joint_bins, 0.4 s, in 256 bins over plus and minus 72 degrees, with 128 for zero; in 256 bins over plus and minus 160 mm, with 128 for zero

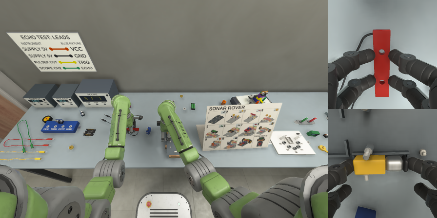R joints -24 6 32 68 48 -131 -109, 496 -11 855, 0 2 -100, -100 -1 0, 59, tips 18 -38 146, 18 37 147, -18 50 147, -18 -50 147. L joints 2 -1 41 67 52 -137 50, 516 210 873, 0 0 -100, -100 -1 0, 15, tips 18 14 146, 18 -17 146, -18 -16 146, -18 16 146. Torso joints 758. Base. Head 0 52. Camera 109 1 1598, 62 0 -79, 0 -100 0

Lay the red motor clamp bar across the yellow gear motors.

128 128 128 128 128 128 128 130 128 119 129 128 140 129 128 128 129 128 128 129 128 128 128 128 128 128 128 1 128 128 128 128 128 128 128 128 128 128 128 128 128 128 128 128 128 128
